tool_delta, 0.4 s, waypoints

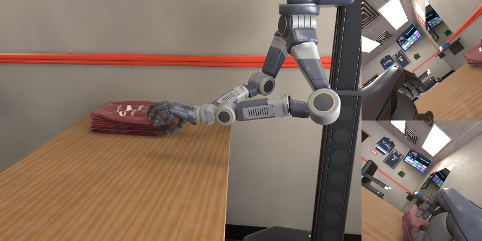R -122 426 1484, -81 58 10, -57 -82 7, 22, tips 15 27 124, 21 62 125, 4 66 125, -12 64 121, -27 66 109. L -62 377 1241, -67 71 21, 68 71 -21, 39, tips 15 -20 124, 21 -74 125, 4 -74 125, -12 -75 122, -27 -76 109. Base. Camera 1309, 0 28 96, 100 0 0

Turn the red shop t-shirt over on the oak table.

R498503497500500500488t500506500i500493500m499493500r500492500l500492500 L500500500500500500501t500500500l500500500 B500500500
